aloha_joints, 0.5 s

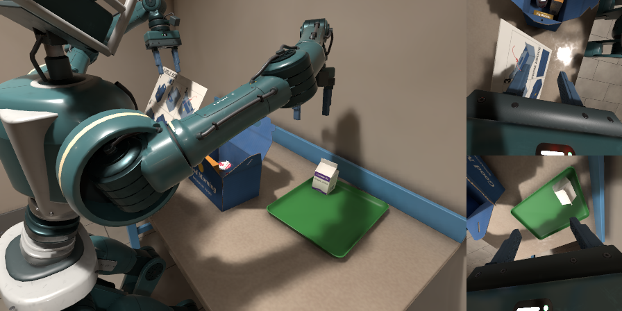R joints 113 14 -105 47 104 -107 -42, 582 -185 266, -5 -19 -98, 95 -31 1, 87. L joints 118 64 -84 99 125 -105 -48, 393 276 325, -3 -34 -94, -100 8 0, 50. Torso joints 306. Base. Camera -58 -593 536, 57 66 -49, 77 -64 3
[2.052, 1.121, -1.467, 1.721, 2.184, -1.841, -0.845, 0.46, 1.975, 0.247, -1.831, 0.827, 1.823, -1.868, -0.731, 0.79, 0.306, 0.000, 0.000, 0.000]

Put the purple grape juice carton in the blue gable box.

[2.051, 1.120, -1.467, 1.720, 2.184, -1.841, -0.845, 0.46, 1.879, 0.182, -1.835, 0.518, 1.686, -1.742, -1.322, 0.79, 0.306, 0.000, 0.000, 0.000]
